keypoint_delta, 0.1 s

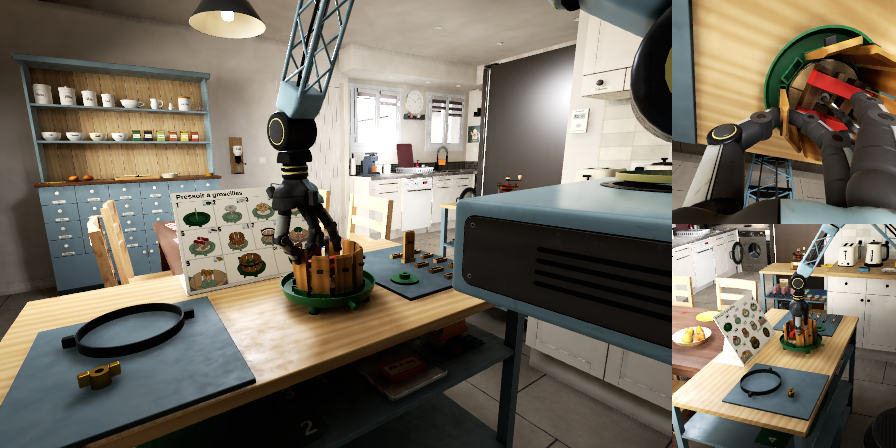R -89 221 777, 2 100 6, 70 -5 71, 3, tips 0 -14 174, 30 95 176, 0 12 177, -30 94 176. Camera 360, 0 19 98, 100 2 0

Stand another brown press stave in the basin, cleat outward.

R507499497496500507490501500t500527485i500500500m500458473r500500500
